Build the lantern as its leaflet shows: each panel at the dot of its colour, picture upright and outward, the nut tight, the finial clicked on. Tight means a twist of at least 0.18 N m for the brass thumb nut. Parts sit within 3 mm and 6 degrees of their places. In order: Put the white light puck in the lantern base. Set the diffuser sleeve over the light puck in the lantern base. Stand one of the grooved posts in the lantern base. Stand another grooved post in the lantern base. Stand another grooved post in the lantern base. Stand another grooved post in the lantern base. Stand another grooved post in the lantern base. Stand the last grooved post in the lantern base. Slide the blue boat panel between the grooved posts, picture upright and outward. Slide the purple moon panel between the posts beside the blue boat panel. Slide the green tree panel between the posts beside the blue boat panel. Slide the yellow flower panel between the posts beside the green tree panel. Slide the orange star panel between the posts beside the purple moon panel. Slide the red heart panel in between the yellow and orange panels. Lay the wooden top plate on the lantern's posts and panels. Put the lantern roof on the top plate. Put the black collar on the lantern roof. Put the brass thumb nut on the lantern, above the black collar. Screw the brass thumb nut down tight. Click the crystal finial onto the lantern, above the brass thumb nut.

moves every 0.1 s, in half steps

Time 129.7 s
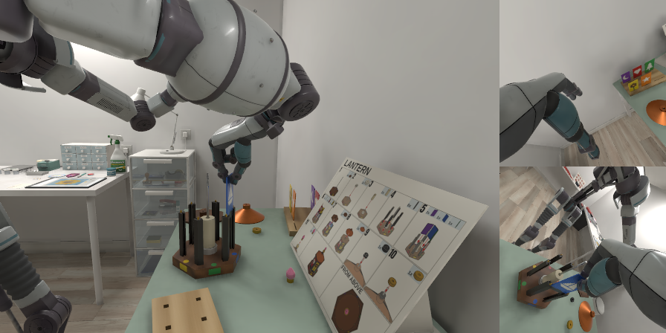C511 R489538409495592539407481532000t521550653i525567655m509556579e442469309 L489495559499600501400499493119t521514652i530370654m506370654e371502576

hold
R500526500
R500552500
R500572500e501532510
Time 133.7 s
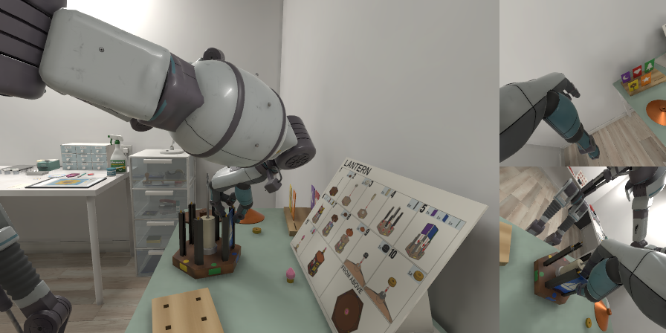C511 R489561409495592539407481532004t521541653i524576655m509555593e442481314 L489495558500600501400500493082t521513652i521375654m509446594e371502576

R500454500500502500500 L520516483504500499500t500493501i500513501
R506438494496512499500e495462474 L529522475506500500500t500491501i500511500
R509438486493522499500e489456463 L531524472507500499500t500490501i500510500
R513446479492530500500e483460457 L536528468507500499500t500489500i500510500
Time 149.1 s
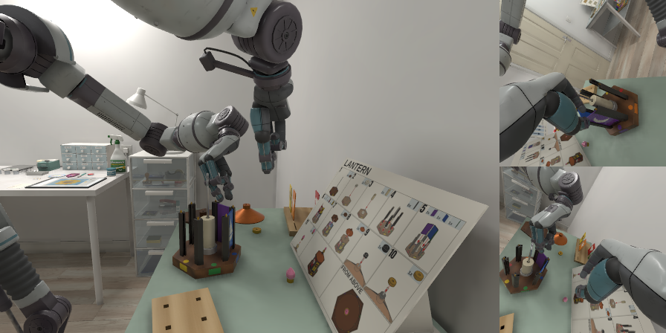C511 R511526390502600501534499594009t521537653i524578655m509555593e427443289 L484551428531588464552516584003t522459653i524425655m508446593e403526539

R542514568500536489500e536454554 L508454579507480507500
R543514570500536489500e540446567 L509466595508476509500
R542518568497536489500e543450575 L509476600508474511500
R543514570497536489500e542470574 L512472601508474511500
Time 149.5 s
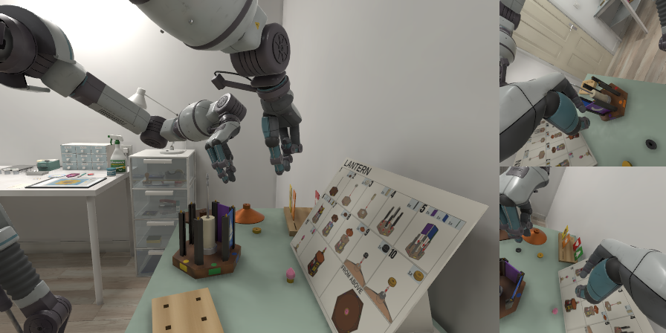C511 R520529402507600499554497584009t521537653i524578655m509555593e436434302 L485544444531591473539513591003t522459653i524425655m508446593e398519550

R545514568497536489500e540494570 L512474601508474511500
R545516568497536489500e542506574 L512476601508474511500
R545516568496538487500e542512580 L513474602507472513500
R545514571496538487500e540520581 L512474603507472513500
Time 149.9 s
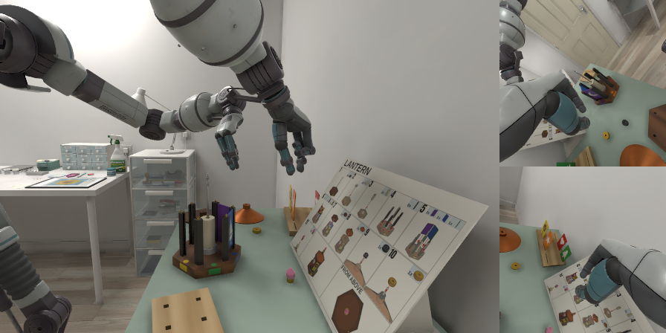C511 R529532415512599493574496567009t521537653i524578655m509555593e445434318 L488539466527595484520510597003t522459653i524425655m508446593e392511560

R546514573496538487500e540526589 L510476602507474513500
R545518571494536489500e539526599 L510476602506474514500
R546514570493536490500e536522608 L513474602506472514500
R545518568492538491500e533526619 L513476605506472514500
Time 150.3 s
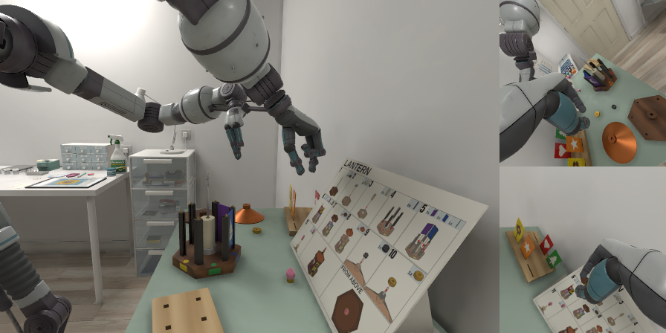C511 R541535431515598484590493543009t521537653i524578655m509555593e453438338 L490533491519598494497507600003t522459653i524425655m508446593e387503568

R545524568492538491500e527532625 L512478603504472513500
R545524568492538491500e520548623 L515472603503472514500
R542534565492538491500e514570620 L512476603503472514500
R539544563490538493500e507576630 L512476601501472513500
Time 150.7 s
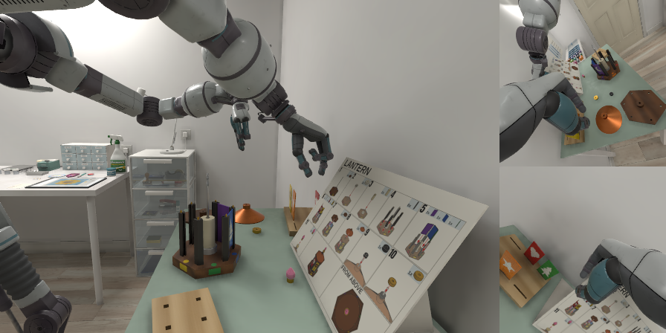C511 R550541444514596475598491517009t521537653i524578655m509555593e458449363 L493528513509600499476503597003t522459653i524425655m508446593e383496573

R540548558490536493500e496570644 L513478599501472513500
R538542555490534493500e485572644 L512478586500478511500
R532540550492532494500e475584637 L507484564500484508500
R525546543492528497500e463594634 L504494541501488507500
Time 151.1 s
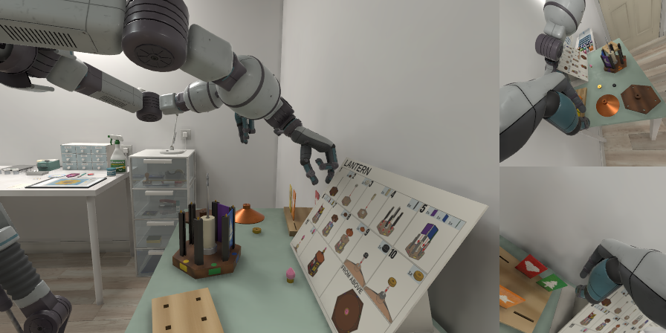C511 R558550455508594466599489493009t521537653i524578655m509555593e455464392 L495524530501600499460501592003t522459653i524425655m508446593e381492576

R518546530493520496500e461584611 L503492523
R511544517496512496500e463566582
R504534504e476542544
Re491518514
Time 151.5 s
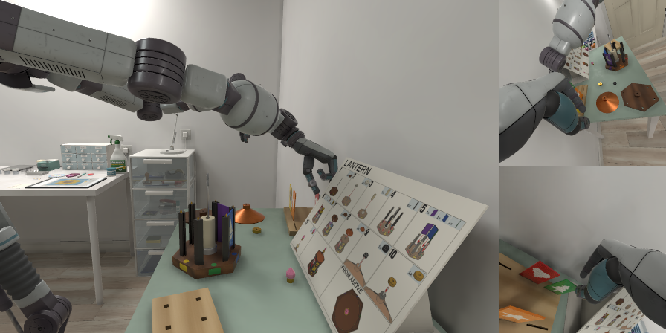C511 R561558459505593463598488484009t521537653i524578655m509555593e448478410 L495523534499600500458499591003t522459653i524425655m508446593e381491576

R501502496499500499500
hold
hold
hold
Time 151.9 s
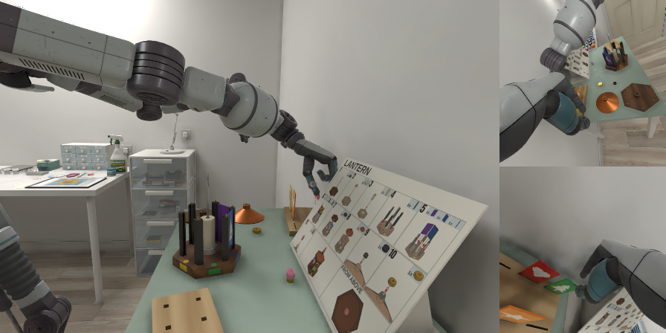C511 R561558459506592462598487484009t521537653i524578655m509555593e448479410 L495523533499600501458499591003t522459653i524425655m508446593e381491576

hold
R499518501
R499538501499498499500e487534515
R497546503e483544520 L500502500
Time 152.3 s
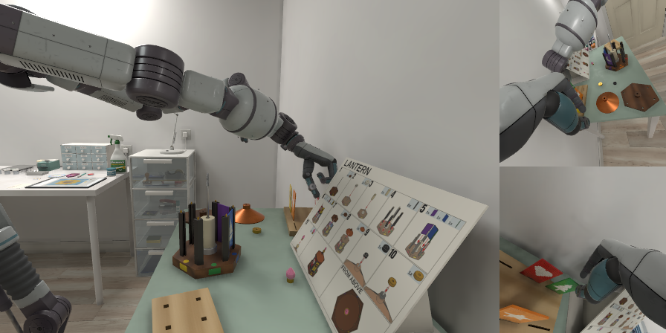C511 R561560459506592462598487484009t521537653i524578655m509555593e447482412 L495523533499600501458499591003t522459653i524425655m508446593e381491576

R500538500e483536520
R501520499e489518514
Re497508506
hold
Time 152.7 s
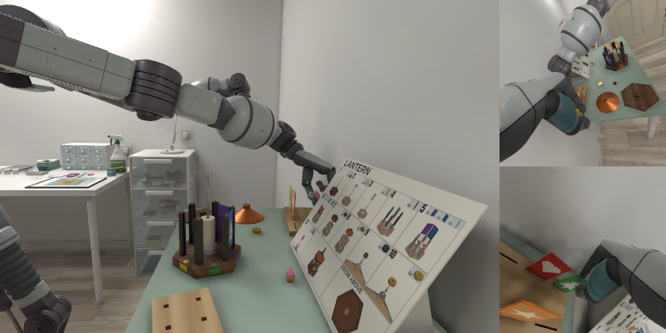C511 R561567459507592462598486485009t521537653i524578655m509555593e444487415 L495523533499600500458499591003t522459653i524425655m508446593e381491576

R500500500500500500500i500499500
Rt500504500i500496500
Ri500496500
Ri500495500
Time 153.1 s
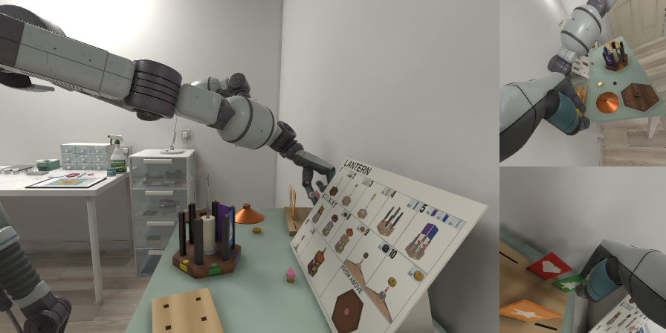C511 R561567459507592462598487485005t521540653i524575655m509555593e444487415 L495523533499600501458499591003t522459653i524425655m508446593e381491576

Rt500503500i500495500
Rt500503500i501495500
Ri501495500
Rt500503500i501495500
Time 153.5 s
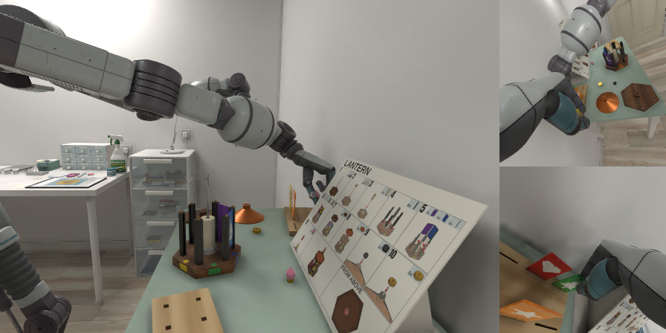C511 R561567459507592462598486485000t521544653i525570655m509555593e444487415 L495523533499600501458499591003t522459653i524425655m508446593e381491576

Rt500503500i500495500
Rt500503501
Rt500501501i500498500
Rt500504499i501494498m500500499
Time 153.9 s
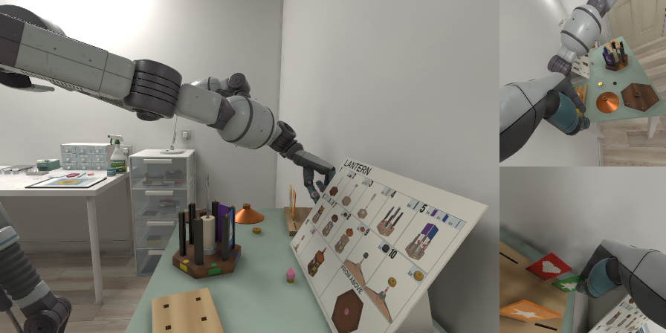C511 R561567459507592462598486485000t521545654i525566656m509555593e444487415 L495523533499600501458499591003t522459653i524425655m508446593e381491576

Rt501509496i502489496m500499496
Rt501514494i502487495
Rt502515495i502490496m500500496
Rt502516495m500500496
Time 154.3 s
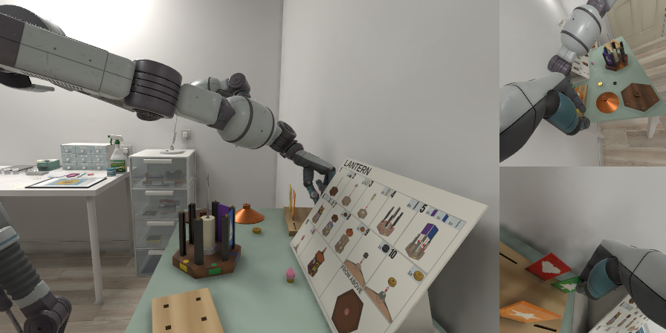C511 R561567459507592462598486485000t521544653i526561654m509554589e444487415 L495523533499600501458499591003t522459653i524425655m508446593e381491576

Rt502515496m500500496
R499488501i501492497m500500496
R496462499500496500500e527490445
R493440493500490500500t501515495m500500496
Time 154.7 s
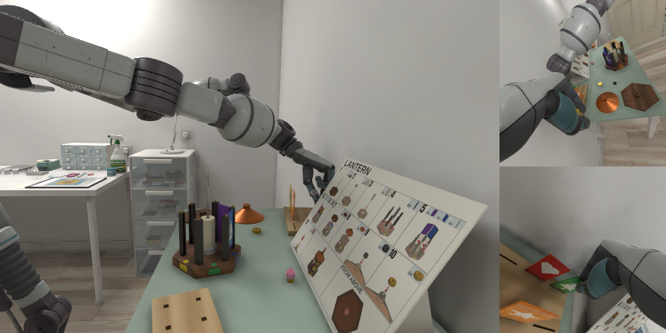C511 R560565460507592462598486485000t522544653i526561654m509554584e446486410 L495523533499600500458499591003t522459653i524425655m508446593e381491576

R486434483500482500500 L500498497500498500500
R479434479500474500500t502515495m500500497 L500498497
R472430474499470501500m500501498
R466428474499466501500e528454374
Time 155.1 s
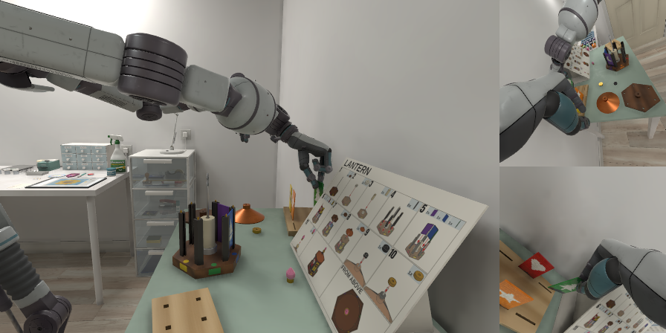C511 R556550456515592463599485503000t521544653i526561654m509555580e455479385 L495523533499600500457499590003t522459653i524425655m508446593e381491577

R466424474499464501500e521448379
R463424471500462503500e512450384
R462424470500462503500e504454393
R462424467499464501500e498454398
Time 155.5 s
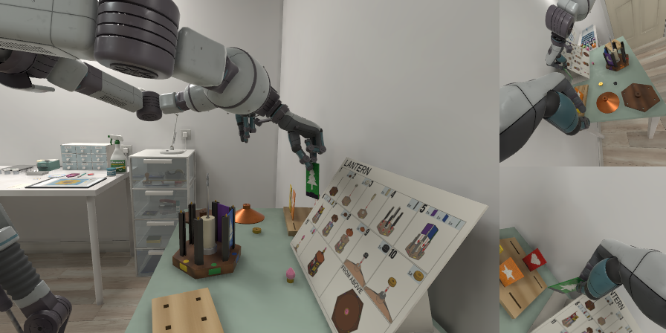C511 R549534451525591467594485529000t521544653i526561654m509555579e457469361 L495523533500600500457500590003t522459653i524425655m508446593e381491577

R456434464499464501500e492460398
R451448461499462501500e488468394
R444460454499462501500e480474391
R437476447497462503500e473482389
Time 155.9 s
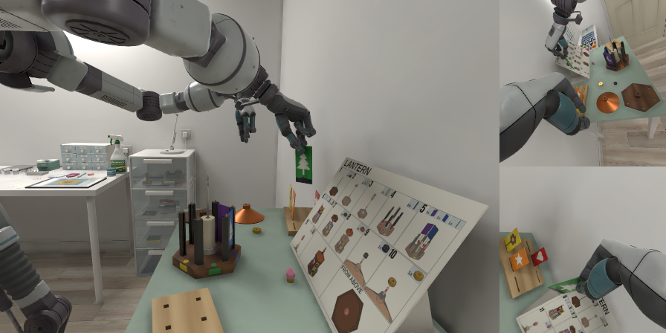C511 R540523445533591473585485551000t521544653i526561654m509555579e454462339 L495523533499600500457500590003t522459653i524425655m508446593e381491577

R434482444499462501500e467484389
R431490444500464503500e461486392
R430492443500464503500t503515495i501493497m500501499e457488396
R433490443499462501500e454484402
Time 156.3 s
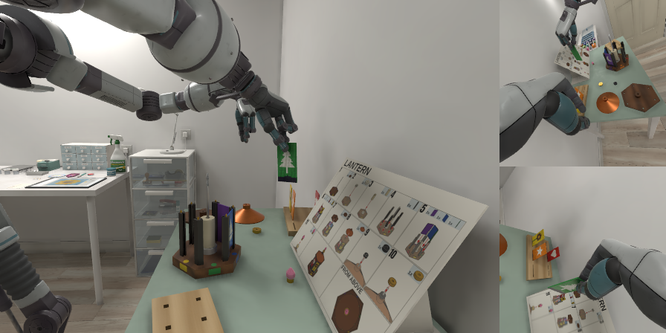C511 R524520433539590482566486574000t521544653i526561654m509556579e446459317 L495523533500600500457500590003t522459653i524425655m508446593e381491577

R433494443499462501500e450482403
R433492443499462501500e446480408
R433490443499462501500e441476412
R431492441499462501500e441474420
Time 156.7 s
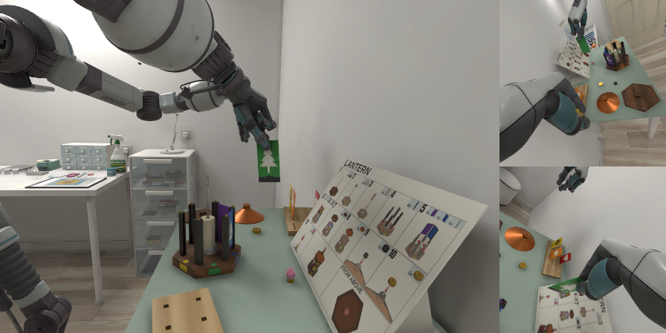C511 R510518422544590493543486589000t521544653i526561654m509556579e435456298 L495523533499600500457500590003t522459653i524425655m508446593e381491577

R430494443499462501500e438472423
R433494443499462501500e437470427
R434498444499462501500e437472433
R434506444500462503500t504516495i501494498e438480440
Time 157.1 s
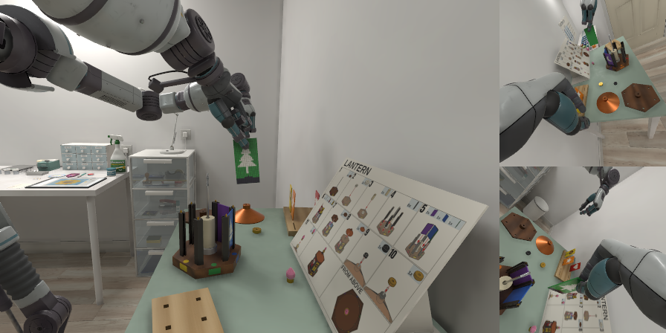C511 R497516413545589503521487597000t521544653i526561654m509556579e422450283 L495523533500600500457500590003t522459653i524425655m508446593e381491577

R437516444500462503500
R440524447499462501500
R445542453499462501500
R455554463501464501500
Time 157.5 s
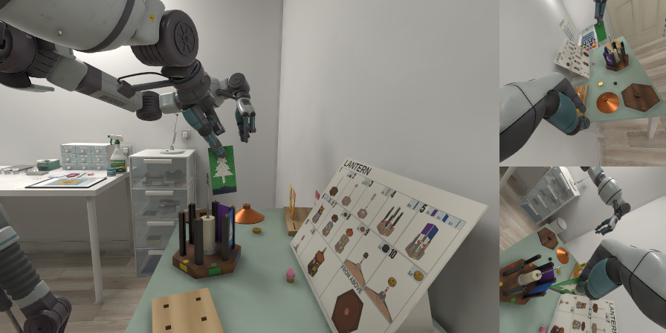C511 R481521401543589516490487599000t521545653i525562654m509556579e410452272 L495523533499600500457499590003t522459653i524425655m508446593e381491577

R472558474501474501500
R485554484500484503500
R494532494
R499514499t504517494
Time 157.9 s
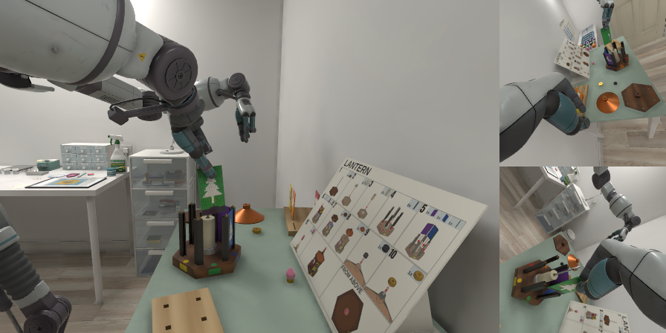C511 R477531398539589522477486596000t521545653i525562654m509556579e407459270 L495523533499600500457499590003t522459653i524425655m508446593e381491577

hold
hold
Rt504515495
hold
R501500499
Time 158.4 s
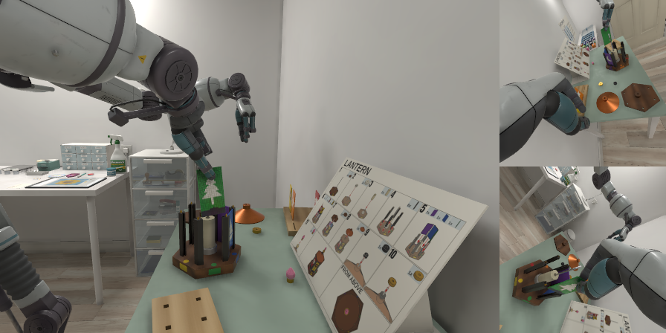C511 R477531398539589522478486596000t522545653i525563654m509556579e407459270 L495523533499600500457499590003t522459653i524425655m508446593e381491577

hold
hold
hold
R499502501503504500500
R497504503503508500500e499492499
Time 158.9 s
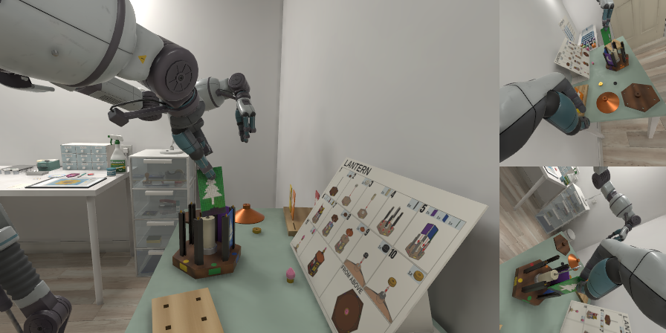C511 R477531398539589522479485597000t522545653i525563654m509556579e407459270 L495523533499600500457499590003t522459653i524425655m508446593e381491577

R497506503504510501500
R499504504504510501500
R500508503
R500510500
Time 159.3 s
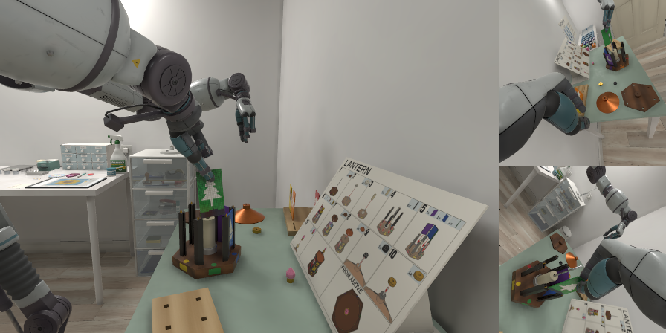C511 R477533399540589522485483597000t522545653i525563654m509556579e407458270 L495523533499600500457499590003t522459653i524425655m508446593e381491577

R497510497
R494506497
R496504499
R500508500
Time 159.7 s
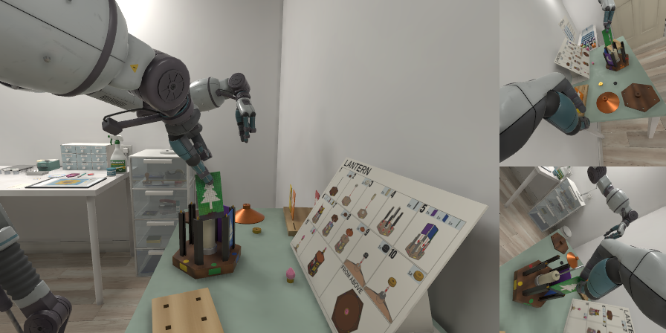C511 R476534398540589522485483597000t522545653i525563654m509556579e406459269 L495523533499600500457499590003t522459653i524425655m508446593e381491577

R510516504497502508500
R520518509494502517500
R518512507494500514500
L501502501
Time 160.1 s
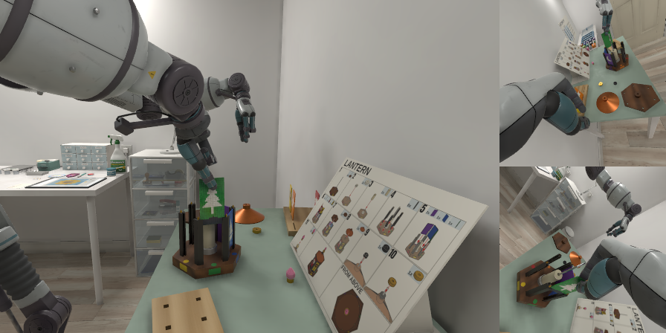C511 R478538399533593519486485598000t522545653i525563654m509556579e411459273 L495523533499600500457499590003t522459653i524425655m508446593e381491577

hold
hold
hold
hold
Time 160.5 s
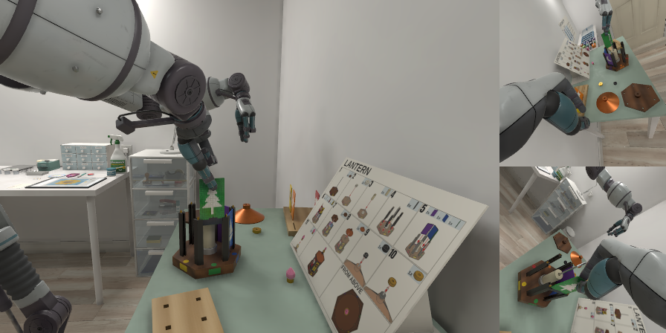C511 R478537399533593519486485598000t522545653i525563654m509556579e411459273 L495523533499600500457499590003t522459653i524425655m508446593e381491577

R501526501e504504504
R501552501e507516507
R500570500e510526510
R499576499e508532509
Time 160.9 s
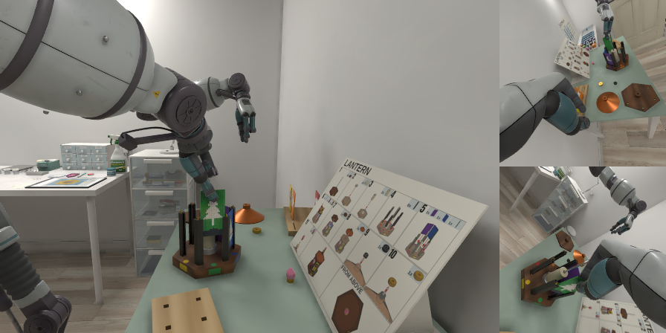C511 R479544399532593519486485598000t522545653i525563654m509556579e412462274 L495523533499600500457499590003t522459653i524425655m508446593e381491577

R499572499e508530509
R500562500e508528509
R500546500e506522506
R500532500e503516506
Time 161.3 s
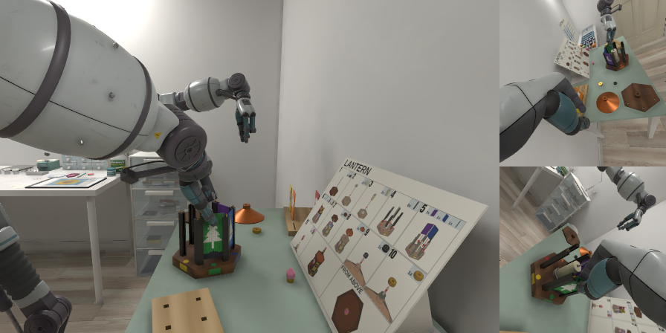C511 R478560399532593519486485598000t522545653i525563654m509556579e414468276 L495523533499600500457499590003t522459653i524425655m508446593e381491577

R500516500e500506503
hold
hold
hold
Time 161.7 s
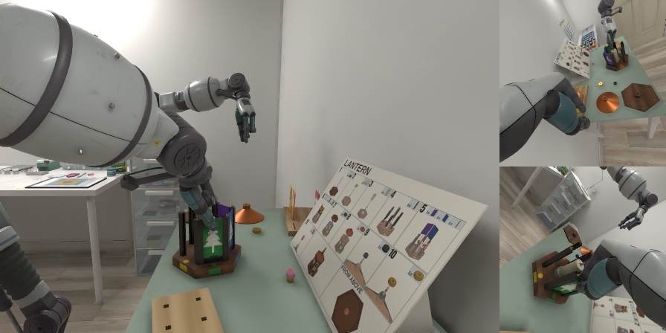C511 R478561399533593519487485598000t521545653i525563655m509556579e414469277 L495523533499600500457499590003t522459653i524425655m508446593e381491576

R500502500t503512496i501494498
Rt501504499i500498500
Rt500499500i500501500
hold
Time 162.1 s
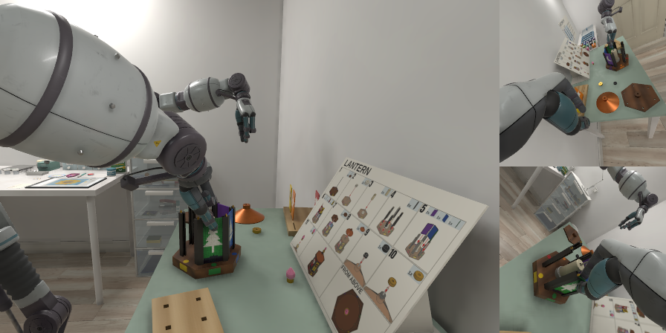C511 R478562399533593519486485598000t521544653i525565655m509556579e414469277 L495523533499600500457499590003t522459653i524425655m508446593e381491576

Rt500499500i500500501
Rt501499500
Rt501497500i500502501
Rt501493500i499509501m500499504
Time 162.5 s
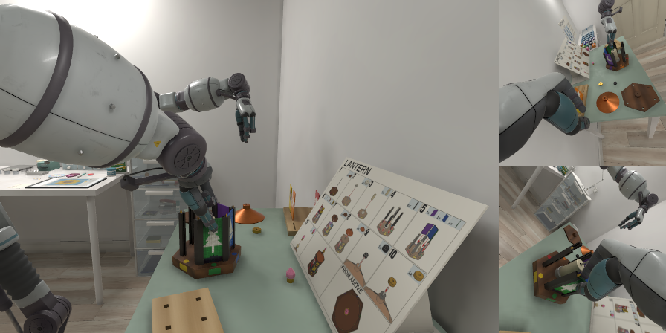C511 R478562399533593519486485598000t521542653i525566655m509556579e414469277 L495523533499600500457499590003t522459653i524425655m508446593e381491576

Rt500491500i497516501m500498509
Rt500495500i498511500m500498509
Rt500499500i500503499m500500504
Rt500502500m500500503
Rt500503500m500499504
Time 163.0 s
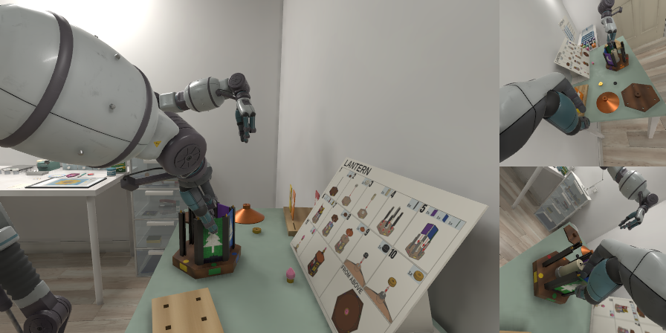C511 R478562399533593519487485598009t521536653i524576655m509554588e414469277 L495523533499600500457499590003t522459653i524425655m508446593e381491576

Rt500503500i500499500m500499504
Rt500503500m500500503
Rm500501502
Rt500502500
